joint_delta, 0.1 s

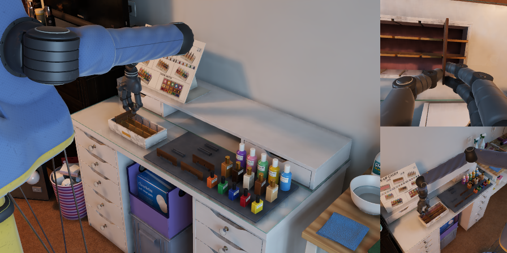R joints 78 4 -102 70 -70 -6 77, 799 158 91, 0 7 -100, 18 98 7, 0, tips 0 -11 176, 15 10 178, -15 10 177. Torso joints 826. Base. Camera -639 -1132 1136, 71 48 -51, 55 -83 -1

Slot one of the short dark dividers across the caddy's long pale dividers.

R499501500500502499499500t500522488i500481491m500484492 B500500500
